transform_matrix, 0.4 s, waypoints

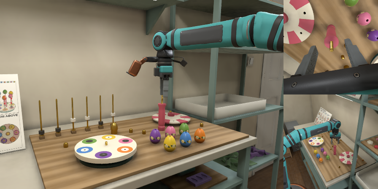R 609 286 181, -1 -1 -100, -99 12 0, 56. Base. Camera -261 583 318, 96 -22 -16, -22 -98 1
matrix: -0.122 -0.993 -0.006 0.609 -0.993 0.122 -0.007 0.286 0.008 0.005 -1.000 0.181; gripper: 0.056
base: 0.000 0.000 0.000

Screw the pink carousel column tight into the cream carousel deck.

matrix: -0.121 -0.993 -0.004 0.609 -0.993 0.121 -0.004 0.293 0.004 0.004 -1.000 0.109; gripper: 0.055
